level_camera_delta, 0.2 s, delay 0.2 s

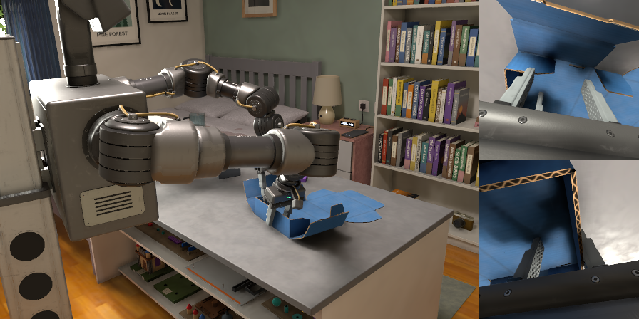R 94 580 1184, -19 94 29, -87 -3 -48, 48. L 95 529 1291, 7 99 -13, 87 0 49, 70. Base. Camera 1209, -1 31 95, 100 3 0

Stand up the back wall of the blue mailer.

R501515500498500502501 L553475521516483505501 B500500500
